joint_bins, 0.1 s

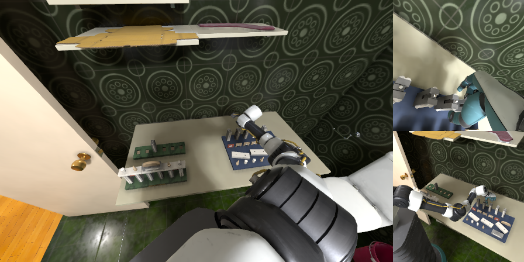R joints 4 55 65 25 -53 38, 356 -732 129, -15 -13 -98, 66 -75 0, 31, tips 15 15 124, 15 79 125, 6 44 74, -10 40 66, -21 39 59. Torso joints 461. Base. Head -38 46. Camera 53 -57 764, 55 -43 -72, -62 -79 0

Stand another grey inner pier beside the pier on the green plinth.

134 124 119 126 132 122 85 128 128 128 128 128 128 128 128 128 128 128 128 128 128 128 128 128 128 128 128 128
